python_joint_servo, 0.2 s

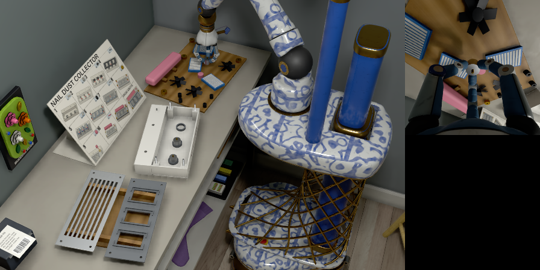R joints 33 46 2 97 -4 36 -133, 483 -259 80, 1 -2 -100, -26 97 -2, 22, tips 0 -18 146, 16 9 146, -17 10 146. Torso joints 581. Base. Camera -214 1438 1462, 28 -65 -71, -92 -38 -1
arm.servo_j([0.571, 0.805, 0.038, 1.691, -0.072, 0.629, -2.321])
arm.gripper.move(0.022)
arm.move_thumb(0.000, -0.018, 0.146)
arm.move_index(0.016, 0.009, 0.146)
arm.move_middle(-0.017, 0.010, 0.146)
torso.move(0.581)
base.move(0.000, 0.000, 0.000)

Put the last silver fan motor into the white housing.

arm.servo_j([0.460, 0.747, 0.046, 1.792, -0.067, 0.590, -2.206])
arm.gripper.move(0.007)
arm.move_thumb(0.000, -0.007, 0.141)
arm.move_index(0.002, 0.002, 0.139)
arm.move_middle(-0.004, 0.002, 0.139)
